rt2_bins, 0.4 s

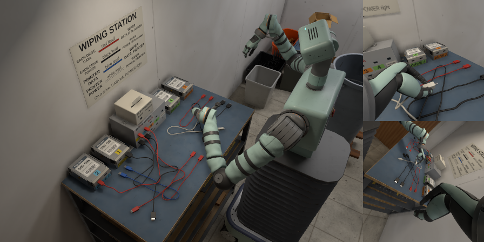R 418 -313 232, 16 -7 -98, 42 91 0, 8, tips 13 25 105, 13 54 105, 5 36 62. L 473 89 73, -1 -59 -81, -100 1 0, 3, tips 14 -27 105, 13 -48 106, 6 -37 54. Base. Camera -30 1049 1132, 38 -59 -71, -84 -54 0

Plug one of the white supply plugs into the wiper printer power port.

0 128 128 128 128 128 128 230 128 128 128 128 128 128 128 128 128 155 149 128 124 128 226 255 129 121 125 129 135 125 128 128 128 128 128 128
